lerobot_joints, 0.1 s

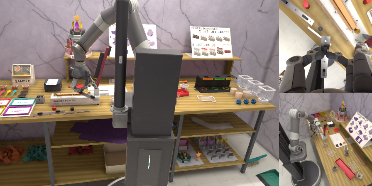R joints -52 20 8 115 -20 50 87, 321 409 160, 4 1 -100, 80 -60 3, 3, tips 0 -15 159, 30 103 173, 0 11 160, -30 105 172. Torso joints 734. Base. Camera -1008 149 739, 91 -8 -40, -6 -100 7
{"j1.pos": -51.6, "j2.pos": 20.5, "j3.pos": 7.9, "j4.pos": 115.2, "j5.pos": -19.6, "j6.pos": 49.7, "j7.pos": 87.2, "grip.pos": 2, "thumb_x.pos": 0.0, "thumb_y.pos": -15.5, "thumb_z.pos": 158.5, "index_x.pos": 30.3, "index_y.pos": 103.4, "index_z.pos": 173.2, "middle_x.pos": 0.0, "middle_y.pos": 11.3, "middle_z.pos": 160.3, "ring_x.pos": -30.3, "ring_y.pos": 105.4, "ring_z.pos": 172.0, "t1.pos": 734.3, "forward.pos": 0.0, "left.pos": 0.0, "turn_left.pos": 0.0}

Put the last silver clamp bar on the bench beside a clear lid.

{"j1.pos": -49.4, "j2.pos": 17.5, "j3.pos": 4.1, "j4.pos": 122.0, "j5.pos": -15.2, "j6.pos": 46.2, "j7.pos": 97.3, "grip.pos": 0, "thumb_x.pos": 0.0, "thumb_y.pos": -6.3, "thumb_z.pos": 153.0, "index_x.pos": 30.3, "index_y.pos": 108.9, "index_z.pos": 169.5, "middle_x.pos": 0.0, "middle_y.pos": -2.7, "middle_z.pos": 151.5, "ring_x.pos": -30.3, "ring_y.pos": 109.3, "ring_z.pos": 169.1, "t1.pos": 734.3, "forward.pos": 0.0, "left.pos": 0.0, "turn_left.pos": 0.0}
